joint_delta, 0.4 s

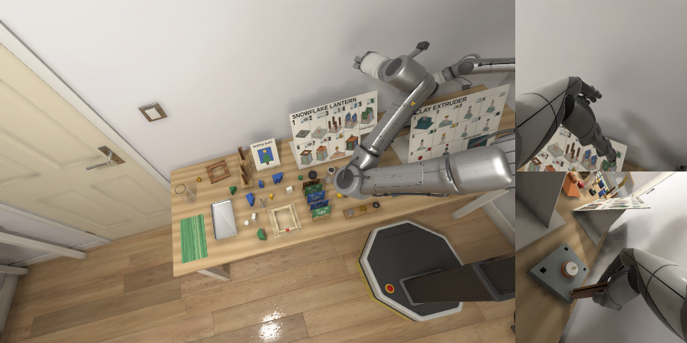R joints 49 37 -67 71 89 -32 -68, 725 -148 896, 38 1 -93, 4 100 3, 3, tips 16 36 134, 18 64 135, 7 48 68, -11 46 60. L joints 22 36 -17 138 15 -89 90, 607 225 1258, 45 -52 -72, -82 -55 -11, 104, tips 9 10 133, 25 -112 135, 6 -113 135, -11 -113 131. Torso joints 928. Base. Camera -45 728 1853, 52 2 -86, -22 -96 -15

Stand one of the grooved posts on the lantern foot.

R515525481539490505541497t502520493i502481493m500500500r500499501 L501500501501501498500500 B500500500
